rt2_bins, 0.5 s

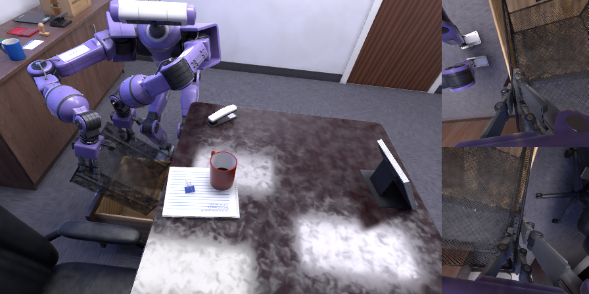R 694 -179 607, 16 -16 -97, 99 6 15, 9. L 423 -122 570, -11 -6 -99, 99 -1 -11, 6. Camera 1366 374 1485, -72 -3 -69, -10 99 7

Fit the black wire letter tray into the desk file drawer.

0 128 172 84 128 128 128 255 128 173 84 130 128 129 255
